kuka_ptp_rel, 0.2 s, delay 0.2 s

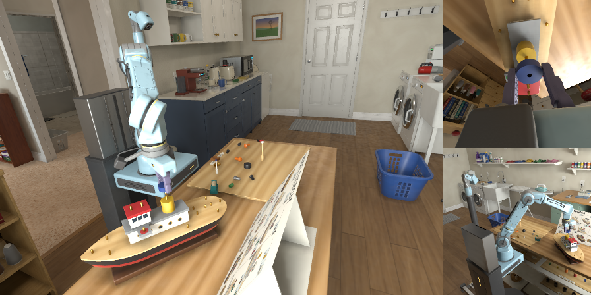R joints 45 27 -2 91 -18 73 -128, 426 -375 1050, 2 1 -100, 87 -50 1, 34. Torso joints 506. Base. Camera 840 -836 1390, -40 83 -39, 91 41 -6

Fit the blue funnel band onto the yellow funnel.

PTP_REL {A1 0.11, A2 0.12, A3 0.01, A4 0.30, A5 0.18, A6 -0.51, A7 0.06}
GRIP(25.3)
